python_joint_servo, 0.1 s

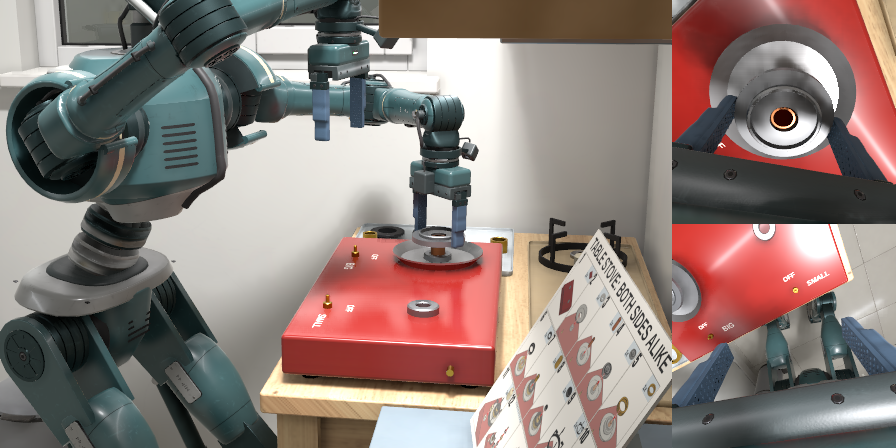R joints 122 11 -87 94 -58 96 -94, 352 26 350, 0 0 -100, 0 -100 0, 110. L joints 72 65 -72 113 -96 95 -74, 410 298 123, -1 0 -100, 86 -52 -1, 91. Torso joints 327. Base. Camera 986 -1323 602, -42 87 -26, 90 43 -1
right.servo_j([2.123, 0.193, -1.518, 1.640, -1.015, 1.679, -1.648])
right.gripper.move(0.110)
left.servo_j([1.250, 1.137, -1.256, 1.979, -1.680, 1.651, -1.298])
left.gripper.move(0.091)
torso.move(0.327)
base.move(0.000, 0.000, 0.000)

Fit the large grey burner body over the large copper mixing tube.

right.servo_j([2.123, 0.193, -1.518, 1.641, -1.015, 1.679, -1.647])
left.servo_j([1.227, 1.136, -1.267, 1.976, -1.703, 1.623, -1.300])
left.gripper.move(0.085)
